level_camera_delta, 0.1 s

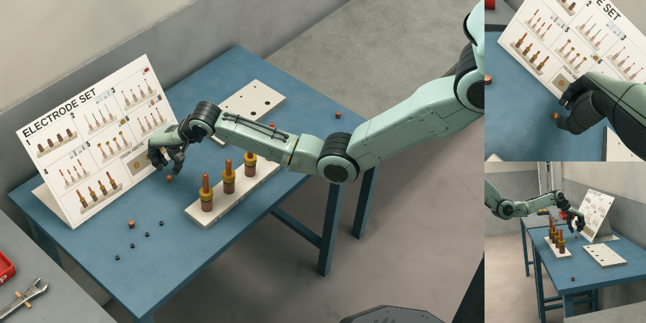R -201 1342 1210, 0 100 0, -84 0 55, 26, tips 19 34 149, 31 78 150, 8 78 150, -13 49 80. Base. Camera 1402, 0 74 68, 100 0 0

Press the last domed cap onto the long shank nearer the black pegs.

R500517500500500500489t501506500i500494500m500495500r500500500 B500500500
